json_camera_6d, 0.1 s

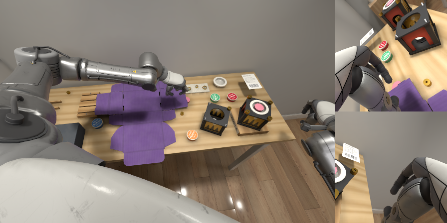R 528 24 608, 17 31 94, 37 -90 23, 14, tips 16 29 122, 18 72 124, 7 47 80, -11 43 71. L 45 -86 781, 5 47 88, -99 11 -1, 15, tips 16 -27 122, 18 -71 123, 7 -47 80, -11 -44 71. Base. Head 24 56. Camera 1511, 0 -56 -83
{"right": {"position": [0.528, 0.024, 0.608], "rotation": [-0.912, -0.312, 0.265, 0.374, -0.898, 0.231], "gripper": 0.014, "thumb": [0.016, 0.029, 0.122], "index": [0.018, 0.072, 0.124], "middle": [0.007, 0.047, 0.080], "ring": [-0.011, 0.043, 0.071]}, "left": {"position": [0.045, -0.086, 0.781], "rotation": [0.103, 0.876, -0.472, -0.994, 0.113, -0.006], "gripper": 0.015, "thumb": [0.016, -0.027, 0.122], "index": [0.018, -0.071, 0.123], "middle": [0.007, -0.047, 0.080], "ring": [-0.011, -0.044, 0.071]}, "base": [0.000, 0.000, 0.000], "head": [0.415, 0.977]}

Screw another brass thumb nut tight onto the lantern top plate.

{"right": {"position": [0.537, 0.026, 0.605], "rotation": [-0.908, -0.313, 0.277, 0.380, -0.895, 0.232], "gripper": 0.014, "thumb": [0.016, 0.030, 0.123], "index": [0.018, 0.072, 0.124], "middle": [0.007, 0.047, 0.080], "ring": [-0.011, 0.043, 0.071]}, "left": {"position": [0.056, -0.069, 0.789], "rotation": [-0.051, 0.866, -0.497, -0.998, -0.027, 0.054], "gripper": 0.012, "thumb": [0.016, -0.030, 0.122], "index": [0.018, -0.070, 0.123], "middle": [0.006, -0.048, 0.080], "ring": [-0.011, -0.044, 0.071]}, "base": [0.000, 0.000, 0.000], "head": [0.413, 0.977]}
